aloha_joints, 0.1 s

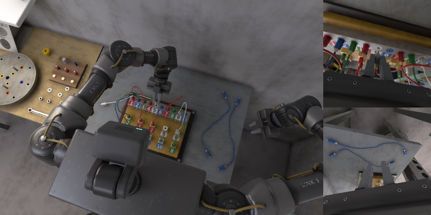R joints 98 62 -122 109 -59 12 21, 412 -380 198, -13 28 -95, -91 -42 0, 21. L joints 80 -3 -126 59 -73 41 -31, 433 90 107, -60 0 -80, 0 -100 0, 13. Torso joints 895. Base. Camera 83 -101 1238, 27 13 -95, 31 -95 -4
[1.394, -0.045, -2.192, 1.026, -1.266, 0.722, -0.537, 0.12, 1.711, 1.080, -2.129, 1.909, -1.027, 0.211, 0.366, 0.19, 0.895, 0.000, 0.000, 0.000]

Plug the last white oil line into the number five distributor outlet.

[1.388, -0.042, -2.188, 1.031, -1.262, 0.712, -0.532, 0.00, 1.711, 1.080, -2.129, 1.909, -1.027, 0.211, 0.366, 0.19, 0.895, 0.000, 0.000, 0.000]
